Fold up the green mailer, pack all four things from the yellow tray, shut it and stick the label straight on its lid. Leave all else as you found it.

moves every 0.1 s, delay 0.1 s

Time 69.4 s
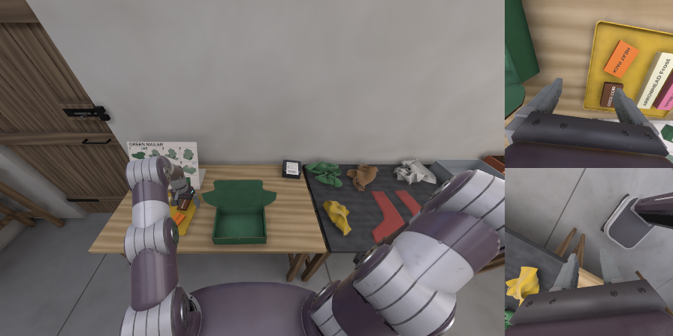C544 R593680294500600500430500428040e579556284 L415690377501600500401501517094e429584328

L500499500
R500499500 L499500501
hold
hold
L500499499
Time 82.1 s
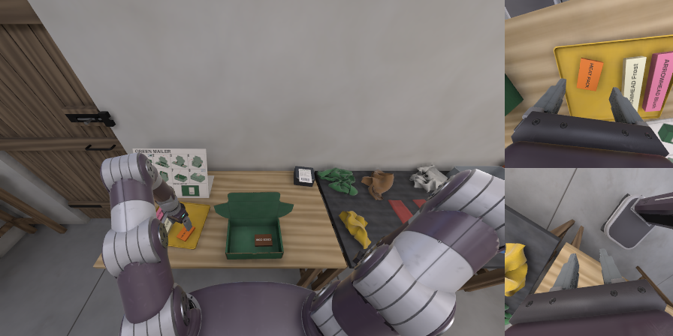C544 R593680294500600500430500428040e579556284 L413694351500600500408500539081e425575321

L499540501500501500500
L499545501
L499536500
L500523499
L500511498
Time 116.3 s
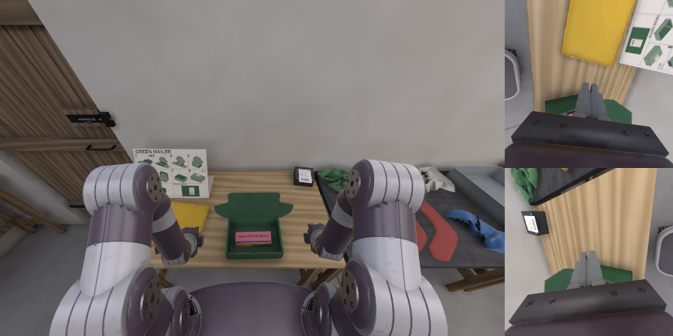C544 R560675333512581558506557418004e552559297 L440676331492581558501442581004e444560296

R492480521487497515521 L507480522487504486522
R496478519487497514500 L503478520487504488500
R499484514490498510500 L501483515490503491500
R499487512491498508500 L502487513492503493500
R498488512492498508500 L502488512492503493500
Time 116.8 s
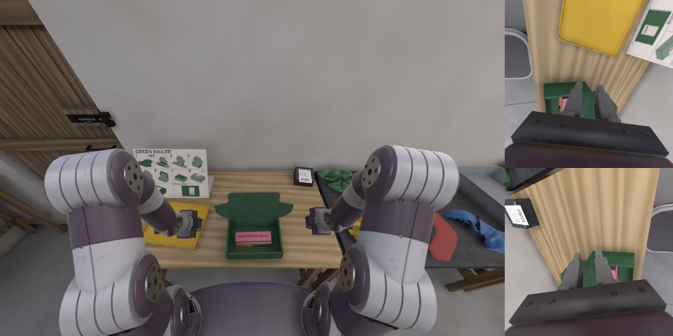C543 R557666342492591541499541409025e555549295 L442667340511590541497459591026e441549294

R498488512493499508510e506494508 L502488512493502492510
R498488512493499508500e505497505 L502488512493502492500e495496507
R498486511493498508500 L503486511493502492500
R498488508492498508500 L502486510492502493500
R497487510491498509508 L503486511491503492508
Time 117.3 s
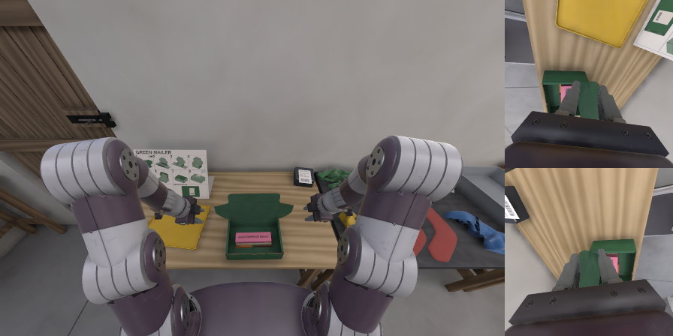C544 R556661348477593528497529404035e557548298 L444662346525593529496472596036e439548296

R492484517489498511500 L508484517488503490500
R485482522487498513500 L515484522487503489500
R473490522489498511500 L526492522489503490500
R464504519492498508497 L534505520493503493496
R464522513496499505500 L534521514497501496500
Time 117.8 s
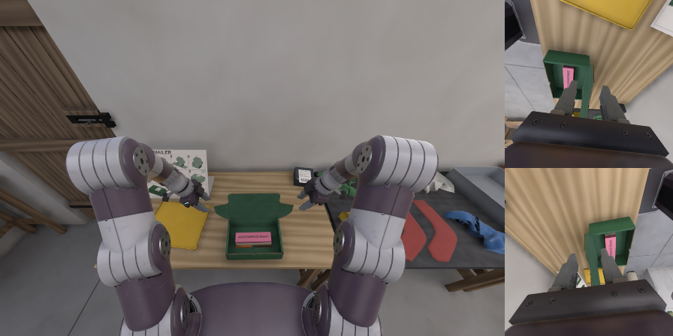C544 R546656358460591509498509400040e557554306 L454658357540591509498491600040e440554305

R471532507499500503500 L528532507499500497500
R482527502 L517526502
R491514500501500501480 L508514500501500499480
L503504499501500500500
R499501498 L501501498
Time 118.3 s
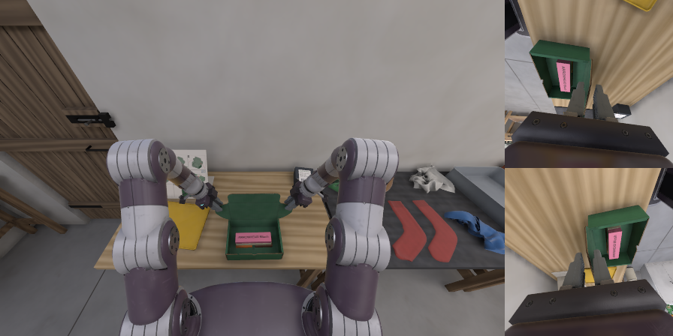C544 R538667360458590507498507400020e554560314 L462668359542590507499492600020e442560313

hold
R499500499500500500480 L500500499500500500480
hold
hold
R500499499
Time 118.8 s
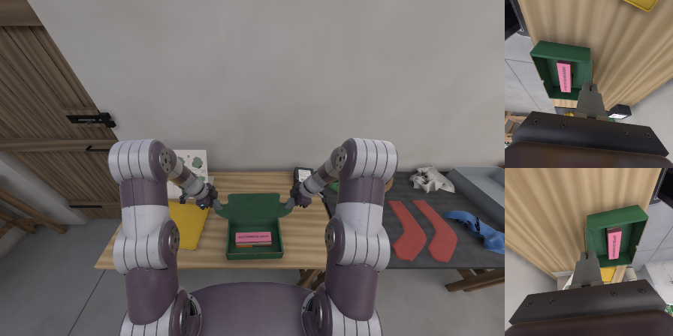C544 R537667360457590508498508400002e554560315 L462668359542590507499493600002e442560313

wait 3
R499499496502508501500 L501500496502492499500
R499500491504516501500 L502500492504484498500
R497500486505523503500 L504501487506476497500
R496501483505527504500 L505501483506472496500
R494502482505529505500 L506502482506470495500
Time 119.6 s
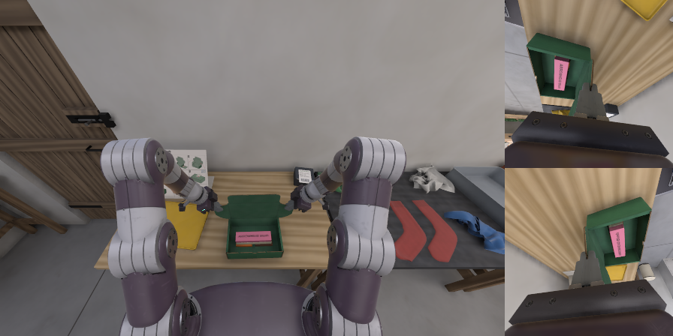C544 R537667357459588524473514405002e554556309 L462669356540588524473487595002e443555308

R494503482504529506500 L507503483505471494500
R492504484503530506500e496498497 L508504485504470494500e513501489
R491504487501531506500 L508503488502469494500
R490503490500531506500 L509503490501468493500
R490502492499531506500e487499501 L510502492500468493500e524503490
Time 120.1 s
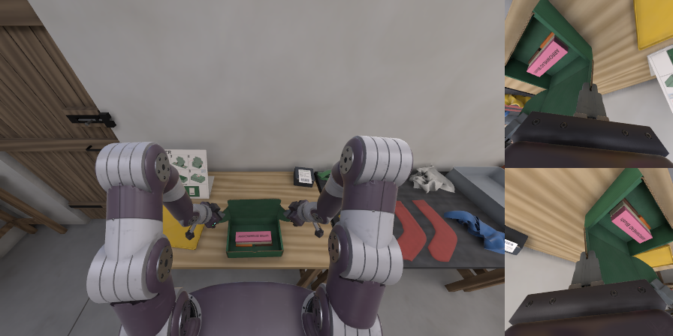C544 R535668351472582551425514436002e548554307 L465670349527582550424486564002e450555303

R489502492499531507500 L510501493500468493500
R489501493499532507500 L511501494500468493500
R489500495499532507500 L511500495501467492500
R489500497499532507500 L511500497501467492500
R489499498499531507500 L510500499501469493500
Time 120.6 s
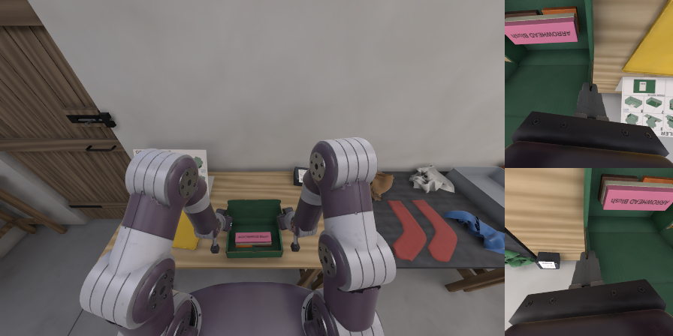C544 R529669349495580560401503488002e532555306 L470670347503580560400497509002e465556299

R490499499500529506500 L509499500501471493500
R492499499500523505500 L508499500501476494500
R495499499500516504523 L506499500501483496523
R497499499500509503500 L503499500501491498500
L502499500501497499500
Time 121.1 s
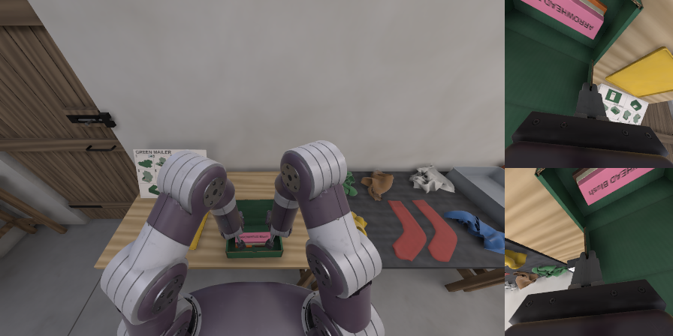C544 R525669348513580558405493530025e523555303 L474671347485581557406506466024e474557298

R499499499500501500500
R500498499500500500506 L500498499500500500506
R503488492501489498500 L497489492501510502500
R508476482502476495503e536485452 L492476481502524504503e490492491
R514475479505467494500e546488447 L487475478505533506500
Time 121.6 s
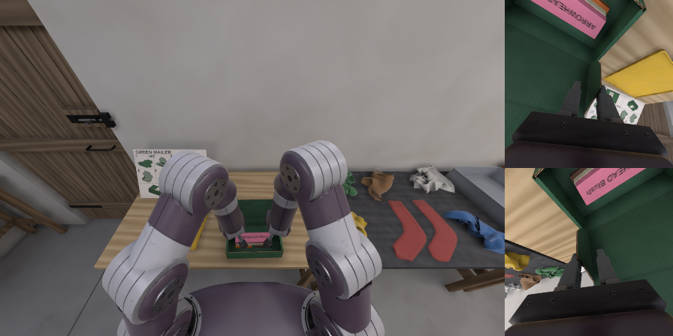C544 R526666346509580559403495522034e528552296 L474668345488580559403505474034e471552294

R521483483509461494504 L483485484508537506504
R522491490510462495500 L479492491510537506500
R518496498510463496500 L479496496510537505500
R515499504509462497500 L482499502509537503500
R515502509508462499500 L485502508508538502500
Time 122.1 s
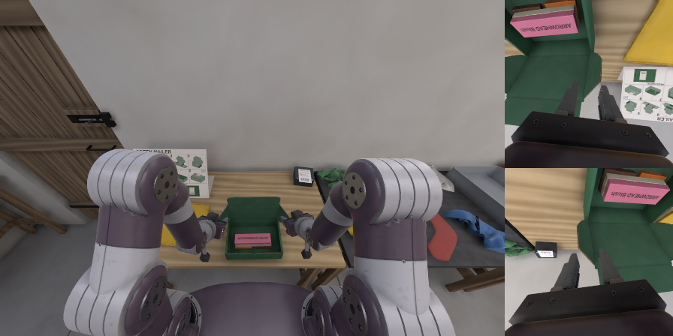C543 R536659342474570567410507458038e551552291 L464660340523570567408493539038e447552295

R514507516506462500500 L487507516506538501500
R512512523504461501503 L487512524504539499503
R511516529502461502500 L487515529502539499500
R511517531501461502500 L486517530501539499500
R512518531501461501500 L485518530501539499500
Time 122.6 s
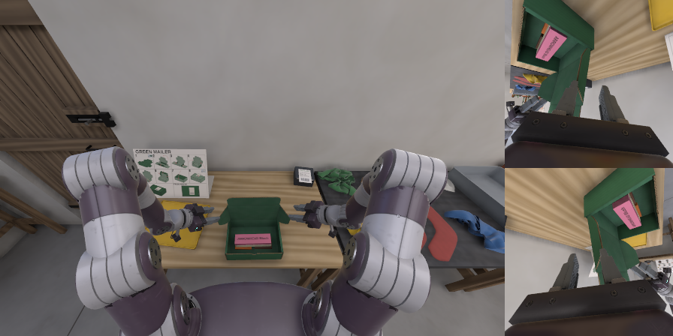C544 R543664353435565539458511410041e571565310 L456666351564565542454488588041e426564310

R513518530501462501500 L485518530501539499500
R510513520501473500500 L489515521501527500500
R505506508501488500500 L497508509501512501500
hold
hold
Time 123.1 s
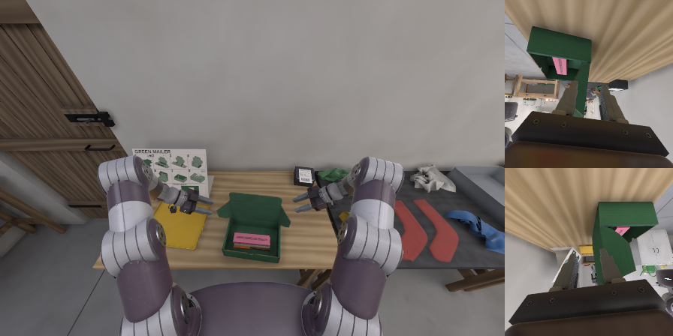C544 R548671362423564505502511401041e574580320 L451673360577564508499488599041e422577319

hold
hold
hold
R499500502 L501500501
L501499499500500500500
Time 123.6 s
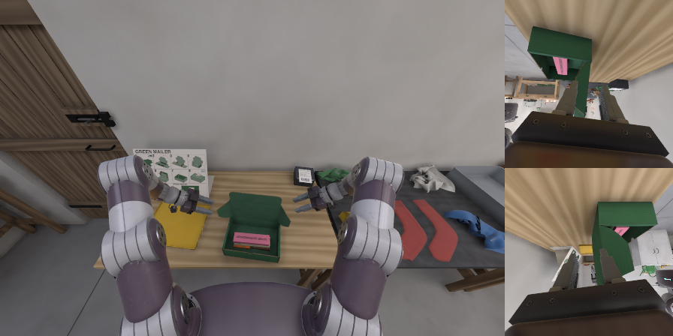C544 R548671363423564506502512401041e574580321 L451672361576564509498488599041e422577320

L501499499
hold
hold
R499499492500504500497 L504499506499504500497
R499499485499508500493 L508499512499508500500
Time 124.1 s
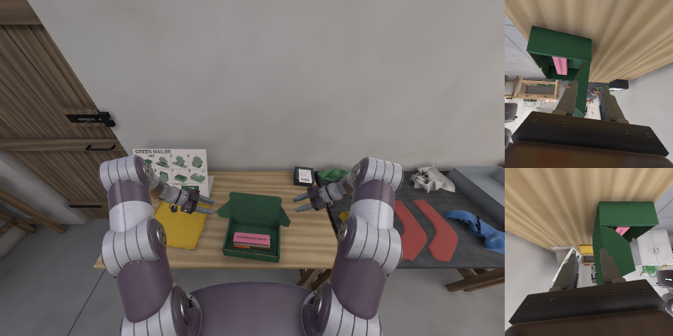C544 R548671364423564507501512401040e574579321 L452672361577564509499488599040e422578321

R500499481499510500500 L511499515499510500496
R498499483499510500500 L512499514500510500500
R489499490 L517499507500506500500
R481499497500502500513 L521499500500502500513
R482499497 L517500494
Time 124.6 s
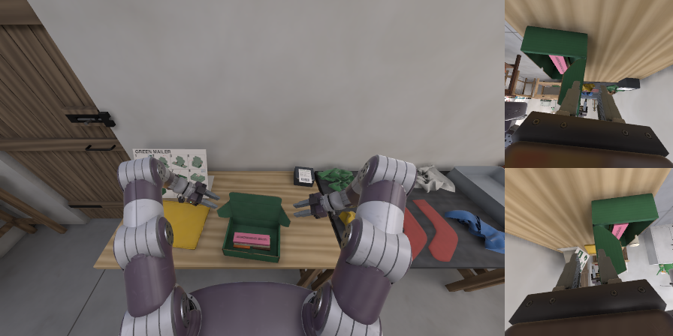C544 R543671357425564517487511402047e573574317 L460672368577564496514490599034e428582326

R488499495500500500511 L510500492501500500524
R490500493 L508500491
R489500493500499500508 L509500490500500499508
R488499494500499502500 L510499491500500498500
R487499495500500503504 L511499491499500496504
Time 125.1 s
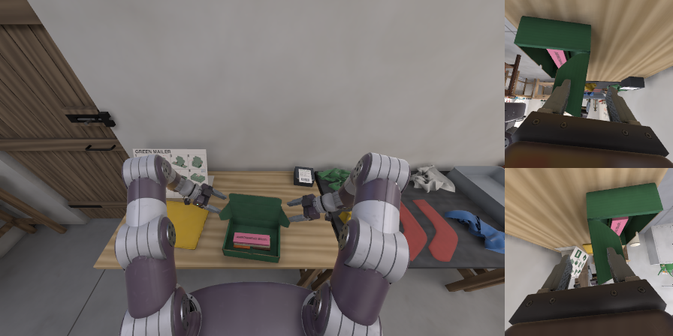C544 R538671355425564517487511401066e569573317 L465673364577564496514489598066e431580326

R486500495501500504500 L512500491499500496500
R485500495501500505497 L513500492499501496496
R485500496500499505500 L514499493500501495500
R486499498500499504488 L514499494500500495488
R486499499501500504500 L514500495499500495500
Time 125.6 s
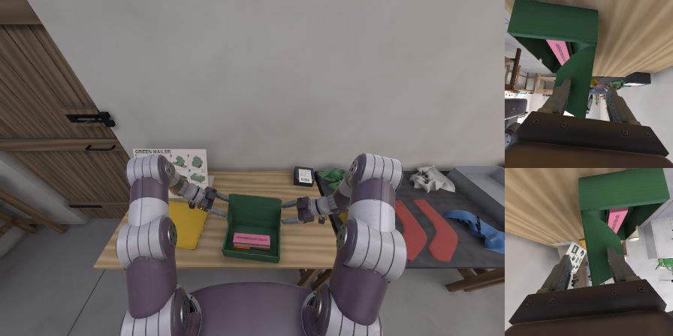C544 R530671353420558516487511401055e567575319 L472673360582558495514489598055e433581327

R485499499501500505484 L514500495499500496485
R486500499 L513500496500500497500
R489500499500500502481 L511499497500500498480
R496499501 L505499501
R500500503500500501490 L501499504500501499490
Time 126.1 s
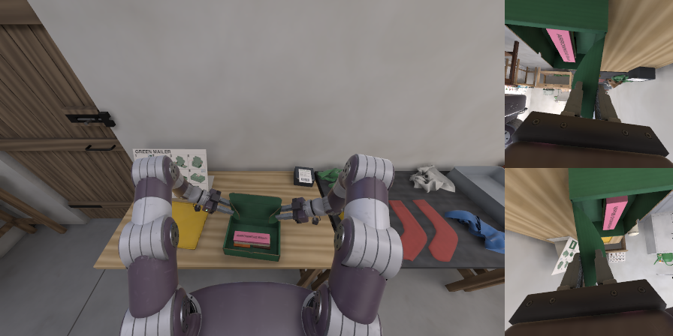C544 R526671353417553517487511401021e566576320 L476673359585553495513489599020e434582327

R501500505500500500490 L500499505500501500480
R501500504500500500494 L500500504500500500500
R501499502500500500494
R500500500 L499500501
hold
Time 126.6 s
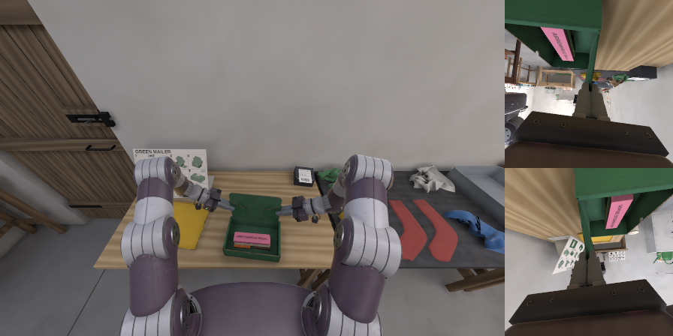C544 R526671355417553516487511401005e566577321 L477672361585552493515490598004e434584329

hold
R498501507507499499490 L497501504508496500500
R496503514515497498500 L494503507515494499500
R494505515520497498500 L493505507520494498500
R495507513524498499500 L494507507523495498500
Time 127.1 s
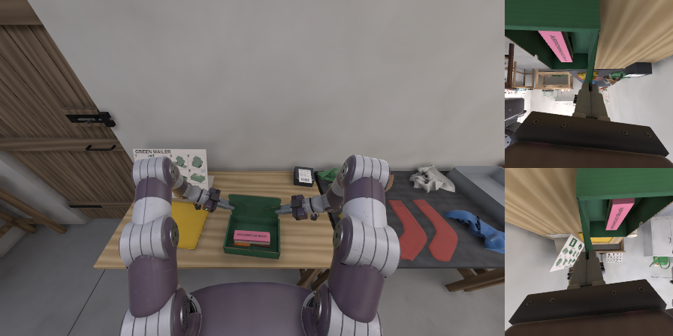C544 R525672359417552519493524403004e565579323 L475673363586551503511476596004e432583328

R496509513525499499500 L495509507525495498500
R496511514525499499500 L495511507525494498500
R497513516525499500500 L496513508525494499500
R497514517524499500500 L497514510524495499500
R497513519521499500500 L497513513520495499500
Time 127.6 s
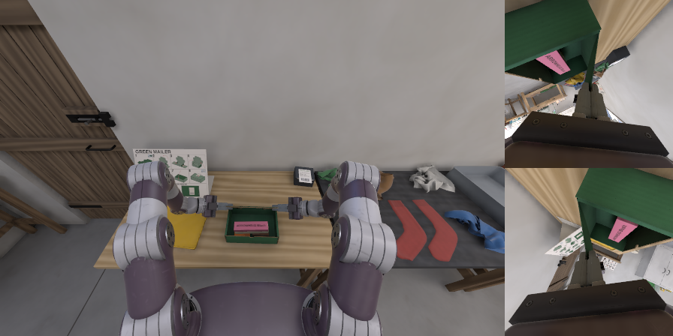C544 R523677366415541534500564423004e566590326 L473678367586541531503436576004e428590328

R497511520516499501500 L497511514515495499500
R499506514508500501500 L498506510508496499500
R500502506502501501514
hold
hold
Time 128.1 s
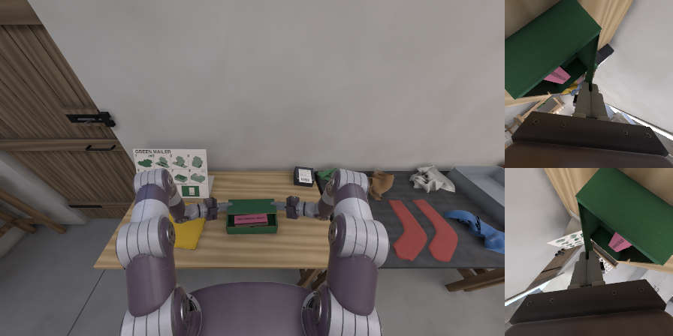C544 R522681372414534539502578437018e566596329 L472682371584534542500422563004e428596329

L501500499500500500500
R500499499500501500512 L501501499500500500500
R506502497
R515504495
R527503497 L501500499
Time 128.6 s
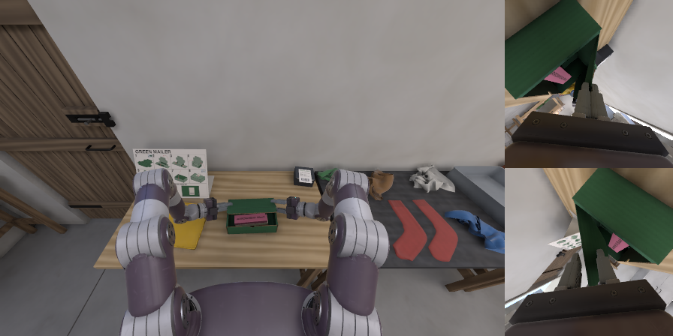C544 R524681372415534540501578437030e568597328 L472682371584534542500422562004e428596329

R534498498499501500500
R527482494492503495500
R512465488484506489510 L500500499
R496456487480507485500
R485456490479507485517
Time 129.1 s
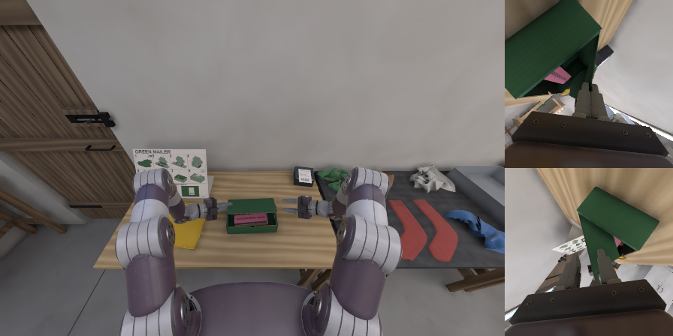C544 R535673368421547539503567426040e569579319 L472682371584534542500422563004e427595329

R475459496479507486500
R467464499480506486508
R459472499482506487500
R454481497484505488500
R450491495486505490500
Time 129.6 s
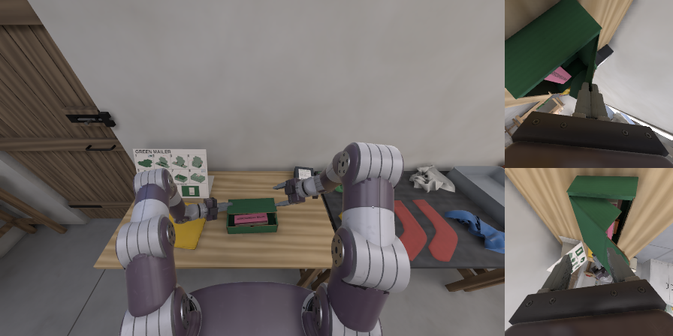C544 R520655367441576526505536407065e548557308 L472682371584534542500422562004e428596329

R447499494487504492500
R445504492488504493500
R449504492489504493500
R467502494493503495500
hold
